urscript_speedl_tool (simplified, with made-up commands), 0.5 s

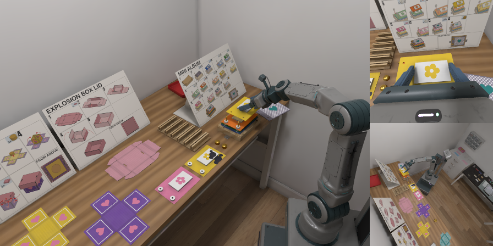R 263 799 1103, -56 64 52, 67 -1 74, 89. Base. Camera 924, -3 63 77, 100 5 0

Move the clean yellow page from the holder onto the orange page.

speedl(in_tool([0.001, -0.037, 0.019, 0.01, -0.01, 0.01]), a=5)
rq_move(72)
set_base([0.000, 0.000, 0.000])
